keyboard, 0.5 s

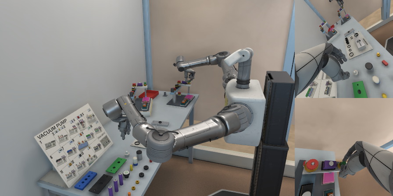R 338 636 1976, 2 100 0, 84 -1 54, 3, tips 17 37 122, 19 63 124, 7 49 67, -11 47 59. L -155 651 1128, 0 100 0, -20 0 -98, 37, tips 14 -24 134, 26 -77 135, 7 -78 135, -11 -43 71. Base. Camera 1583, -2 36 93, 100 5 0

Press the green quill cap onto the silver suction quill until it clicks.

R> f2 s1 x3
